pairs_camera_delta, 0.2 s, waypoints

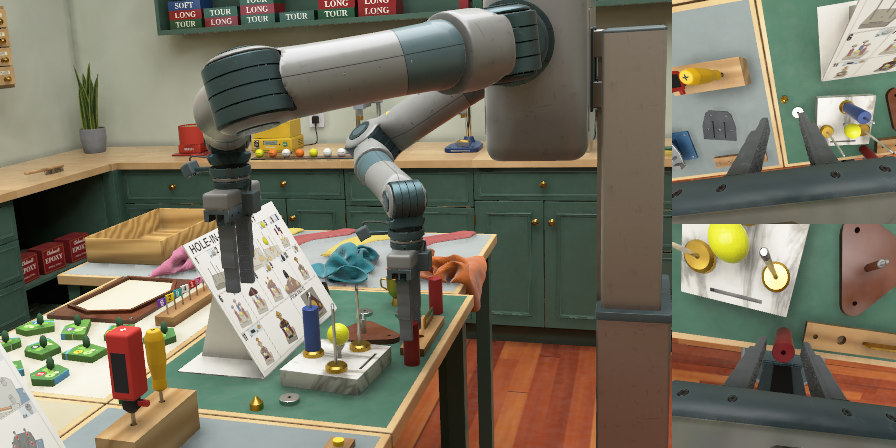R 146 205 1640, 6 97 22, 33 -23 92, 53. L -166 98 1450, 6 97 22, 33 -23 92, 46. Base. Camera 642, -6 -97 -22

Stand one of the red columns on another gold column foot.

R: position x=+0 y=+0 z=+0 grip=-40 | base forward=+0 left=+0 turn_left=+0.0
